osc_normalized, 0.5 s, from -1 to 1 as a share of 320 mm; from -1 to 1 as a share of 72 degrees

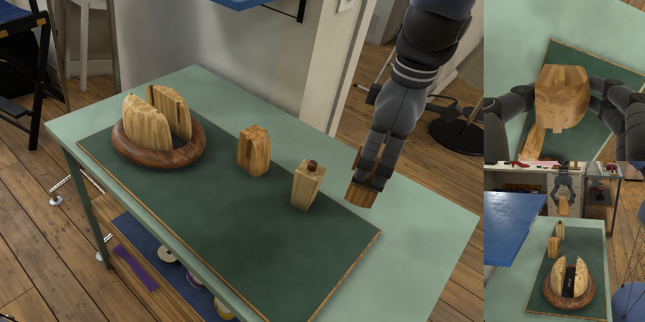R 659 -211 213, 1 0 -100, -100 -2 -1, 60, tips 0 -42 176, 15 40 178, -15 40 178. Camera 127 -187 626, 68 30 -67, 46 -89 6

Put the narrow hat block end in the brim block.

[-0.005, 0.337, 0.071, -0.001, 0.001, 0.228, 0.40, 0.000, 0.000, 0.000, 0.000, 0.000, 0.000, 0.000, 0.000, 0.000]
